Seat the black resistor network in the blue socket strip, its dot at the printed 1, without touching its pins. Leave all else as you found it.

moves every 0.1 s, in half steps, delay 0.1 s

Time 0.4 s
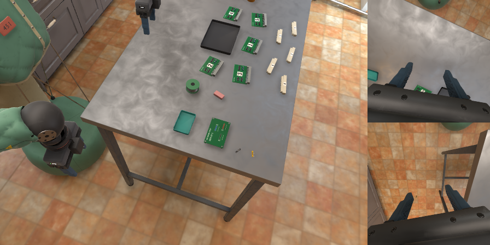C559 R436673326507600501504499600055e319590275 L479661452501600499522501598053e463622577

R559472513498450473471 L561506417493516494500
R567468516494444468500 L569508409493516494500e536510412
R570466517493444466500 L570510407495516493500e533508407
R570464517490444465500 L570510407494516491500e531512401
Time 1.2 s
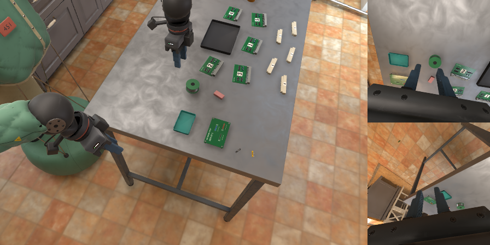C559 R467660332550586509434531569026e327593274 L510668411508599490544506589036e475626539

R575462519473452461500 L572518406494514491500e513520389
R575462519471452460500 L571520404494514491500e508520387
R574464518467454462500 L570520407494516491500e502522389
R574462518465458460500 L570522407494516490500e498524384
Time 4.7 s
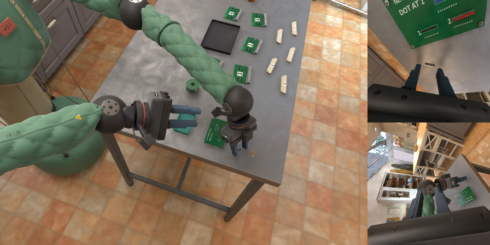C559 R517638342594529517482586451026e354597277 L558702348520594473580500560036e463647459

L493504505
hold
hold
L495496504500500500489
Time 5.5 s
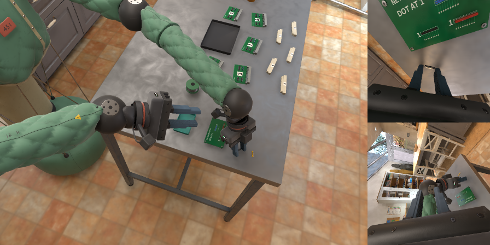C559 R517638342594529517482586451026e354598276 L558704348520594473580500560025e462648459

hold
L494494507
R501500508 L492478507498494501500
R506504515 L490460513496484506500
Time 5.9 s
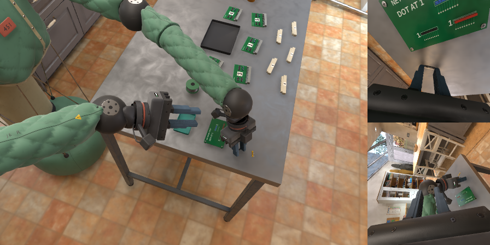C559 R518638342594529517482586451026e355598277 L558703348520594473579500561022e463647460

R510508520 L486446519493464514500e495476483
R512512525 L480440525490444523500e497470497
R513514527 L475432534489430526500
R516514528498500501500 L467430541489424531500
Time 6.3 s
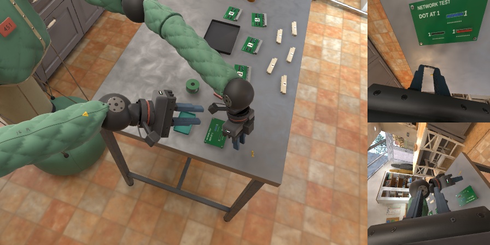C559 R520641347594529517482586451026e360600278 L555693352517595474555513582022e467640469

R516516530 L463424547489422532500
R516516530500500500500e546504514 L460426551491422532500
R516516528e545498516 L458426550493418531500
R516516528e548490522 L457430548495418530500
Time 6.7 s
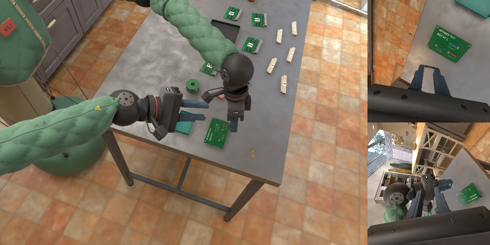C559 R524645352594530517482585451026e367598280 L548677362510596475495525597022e472633483

R516518528e548492524 L457434543497418529500
R516516530e548498522 L459438536497422529500
R513516527e546498522 L463450526498428527500
R511512521e541494522 L472462516501438523500
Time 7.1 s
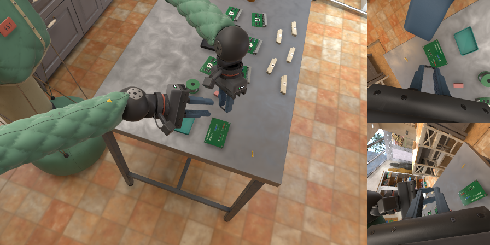C559 R528650358594530517482585451026e375596285 L540664370504597477437520575022e474628493

R509508518 L477468507501452519500
R506504515 L482476503501468513500
R502502510 L487484499500482506500
R500498506 L488488498
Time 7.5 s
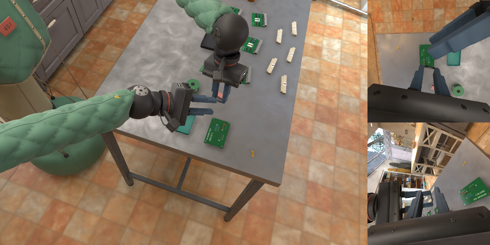C559 R531652362594530517482585451026e378595286 L535659371500598478414511551022e474625493

L492492501
L496494502
R499496503
hold
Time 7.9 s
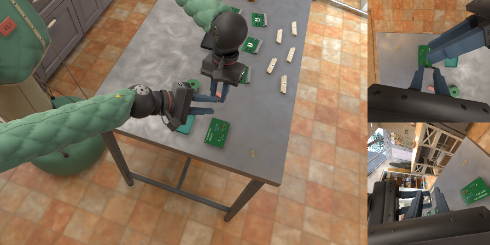C559 R531653362594530517482585451026e378595287 L535658371499598479414510550022e473625492

hold
R497496503
L496496506
R496496502 L496494506
hold
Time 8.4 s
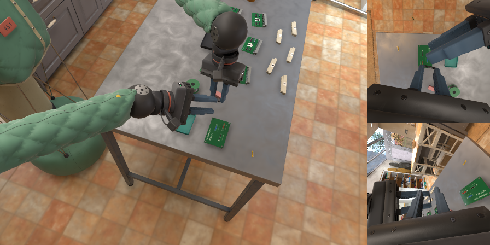C559 R531653362594530517482585451026e378595286 L534658371499598479414510550022e474625493

hold
hold
R505502517500500500485 L497496503
R512508530e541502522
R515510531e545496527
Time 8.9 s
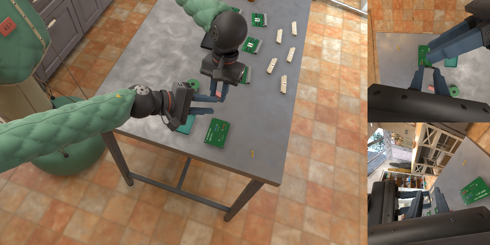C559 R532654364594530517482585451026e381595288 L534657371499598479414510550022e474625493

R512506523e537498522
R506502515e528504515
R499500509e521510509
R497498503e517510506
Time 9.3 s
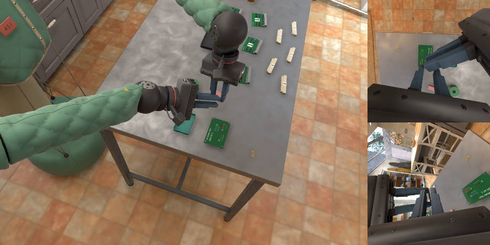C559 R534656368594530517482585451011e385593291 L534658371499598479414510550022e474625493

L496496502
hold
R499496503500502500489
hold
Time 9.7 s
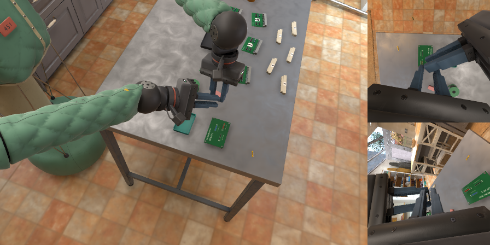C559 R534656368594530517482585451011e385593291 L534657371499598479414510550022e474625493

hold
L497496503
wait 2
R499496503
hold
L499496503500500500514
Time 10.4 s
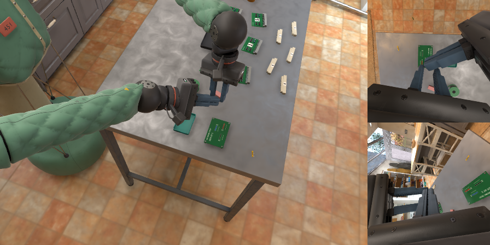C559 R534656368594530517482585451001e385593291 L534657371499598479414510550022e474625493

hold
hold
hold
R495502498496496500500 L497494503
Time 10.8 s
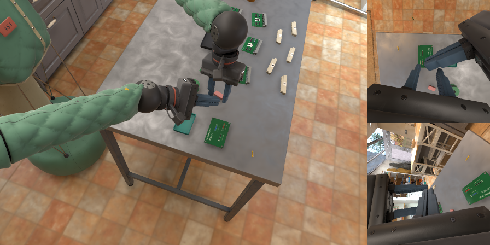C559 R534656368594530516481585451001e385593291 L534657371499598479414510550036e474625493

R492514490488490503500 L499490507
R492524486476480505500 L500484511
R496528491460464508500 L501478513
R499534492447452508500 L502476516
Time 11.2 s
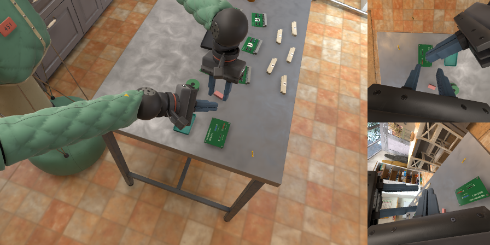C559 R533661365590537525488574434001e384587293 L535655372499598479414510550036e474624494

R500542496443442508500 L501474519
R501550497444438505500 L502474521e496490491
R504556498447434502500 L503474518
R505560502452430500500 L503474518
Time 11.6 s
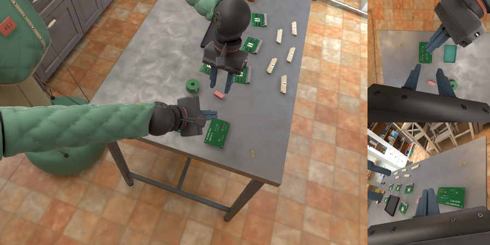C559 R534673364571555544524540412001e390581300 L536650376499598478414510550036e474620496

R507560506457428496500 L501476519
R509560511460424492500 L501474523
R509556518466422490500e572594512 L501476523
R509550522471424488500e574586522 L502478525
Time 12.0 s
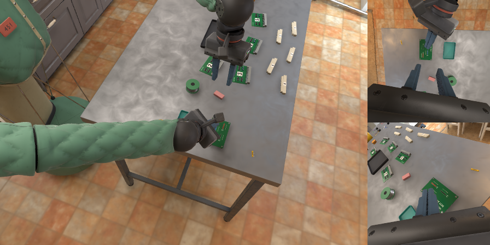C559 R537687366544568559571513431001e400595301 L537645380499598479414510550036e474619500

R507542523480432487500e577556542 L500482526
R506532521487450490500e575524558 L497486520
R508524525493468494500e565510560 L495490515
R505518522497484497500e552512548 L496492512
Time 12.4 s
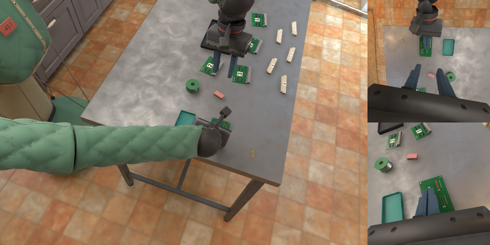C559 R539695370524572565593501464001e412599309 L537643384499598479414510550036e474618503

R502512514499494498500e536516531
R499506509 L498498505
hold
hold
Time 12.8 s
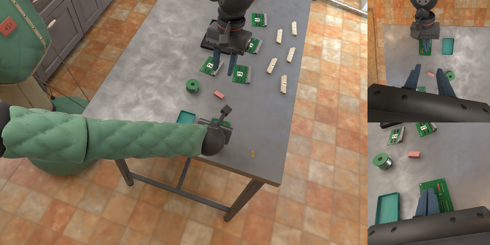C559 R539698372523572566594500466001e415598312 L537643385499598479414510550036e474618504

hold
R499496503
hold
hold
hold
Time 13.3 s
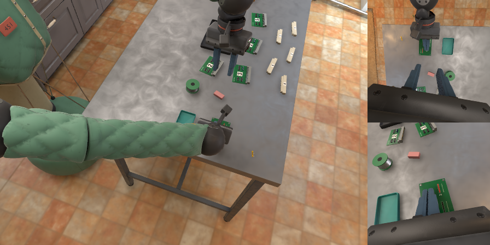C559 R539698372523572566594500466001e415598312 L537643385499598479414510550036e474618504

hold
hold
hold
hold
R496498502
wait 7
R501496502
Re517524510 L497494503e497512476
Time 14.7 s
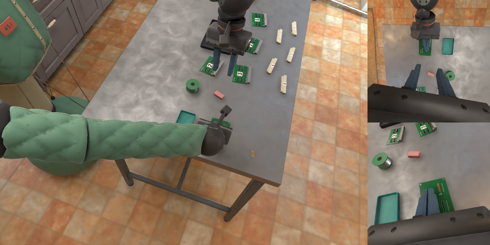C559 R539698372523572566594500466001e415599312 L537643385499598479414510550036e474618504

Re513530512 Le496516474
Re511532511 Le495522472
Re510534509 Le494524470
Re510534509 Le494524470
